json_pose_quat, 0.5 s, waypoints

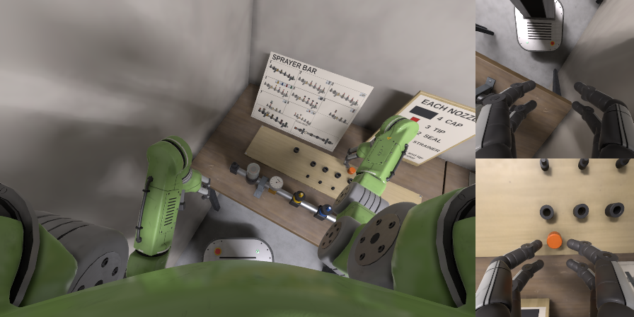R 453 -497 43, 0 1 -100, 49 87 0, 38, tips 19 -27 147, 18 27 147, -18 27 147, -18 -27 147. L 297 150 167, 0 1 -100, -1 100 1, 60, tips 18 38 147, 18 -38 147, -18 -38 147, -18 38 147. Base. Head 0 63. Camera 95 -1 809, 45 0 -89, 0 -100 0
{"right": {"position": [0.453, -0.497, 0.043], "rotation": [0.003, -0.253, -0.968, -0.002], "gripper": 0.038, "thumb": [0.019, -0.027, 0.147], "index": [0.018, 0.027, 0.147], "middle": [-0.018, 0.027, 0.147], "ring": [-0.018, -0.027, 0.147]}, "left": {"position": [0.297, 0.150, 0.167], "rotation": [0.000, 0.003, -1.000, -0.003], "gripper": 0.060, "thumb": [0.018, 0.038, 0.147], "index": [0.018, -0.038, 0.147], "middle": [-0.018, -0.038, 0.147], "ring": [-0.018, 0.038, 0.147]}, "base": [0.000, 0.000, 0.000], "head": [0.001, 1.101]}

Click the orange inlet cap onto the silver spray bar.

{"right": {"position": [0.453, -0.497, 0.026], "rotation": [0.002, -0.253, -0.967, -0.002], "gripper": 0.025, "thumb": [0.019, -0.019, 0.147], "index": [0.018, 0.018, 0.147], "middle": [-0.018, 0.018, 0.147], "ring": [-0.018, -0.018, 0.147]}, "left": {"position": [0.297, 0.149, 0.167], "rotation": [0.001, 0.003, -1.000, -0.003], "gripper": 0.059}, "base": [0.000, 0.000, -0.001]}
